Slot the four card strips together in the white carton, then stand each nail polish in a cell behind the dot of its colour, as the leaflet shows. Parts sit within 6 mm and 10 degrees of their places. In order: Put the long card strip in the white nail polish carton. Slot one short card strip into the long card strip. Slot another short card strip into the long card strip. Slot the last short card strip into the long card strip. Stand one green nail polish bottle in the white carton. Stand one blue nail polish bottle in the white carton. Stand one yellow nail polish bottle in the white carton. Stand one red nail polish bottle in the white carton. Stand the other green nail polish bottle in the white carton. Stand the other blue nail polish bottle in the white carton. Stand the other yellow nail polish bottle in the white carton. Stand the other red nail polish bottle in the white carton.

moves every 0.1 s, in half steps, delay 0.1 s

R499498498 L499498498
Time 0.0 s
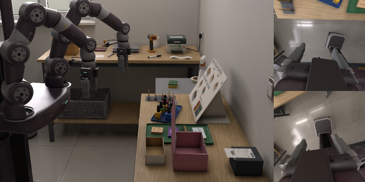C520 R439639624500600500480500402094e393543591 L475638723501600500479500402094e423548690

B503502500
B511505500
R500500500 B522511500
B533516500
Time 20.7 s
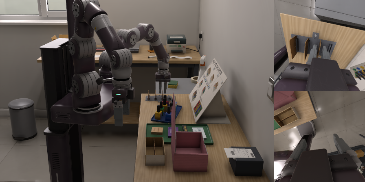C520 R480634544500600500480500402094e446538589 L536695780500600500600500496020e505588743

L498498499501500498480
hold
hold
hold
hold
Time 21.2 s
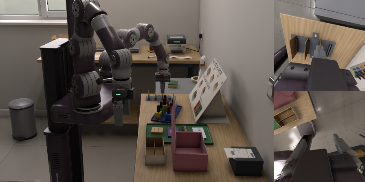C520 R480634544500600500480500402094e446538589 L535695780500600500600500496001e505587743

hold
L499470498
L499438496500502500500
L499416481500506500500
L499408460500512500500
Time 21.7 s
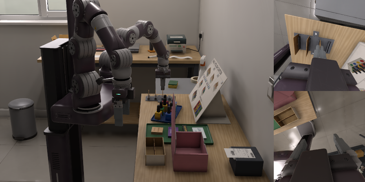C520 R480634544500600499480499402094e446538589 L536687780501600500600499495001e504583741

L496416434500518500500
L494430413499524502500
L487444401499526502500
L480450394498528501500
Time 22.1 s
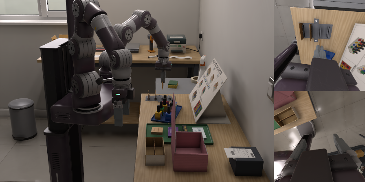C520 R480634544500600499480499402094e446538589 L535671765501600501598500481001e500567730

L473462392498528501500
L467470391498526499500
L465480390498526499500
L463488390498526501500
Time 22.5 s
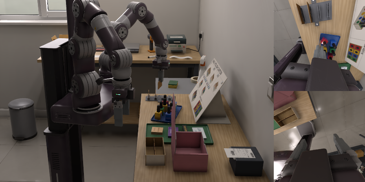C520 R480634544500600499480499402094e445538589 L529663743501600501593499462001e494555715

L465494390498528501500
L465500390498528501500
L465504388498526501500
L465508388498526501500
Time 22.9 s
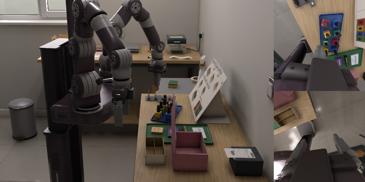C520 R480634544500600500480499402094e445538589 L522663720500600501583500445001e487549702

L469512389498528501500
L474514388498528499500
Re500502500 L478514388498526499500e506494456
L481516386498526501500
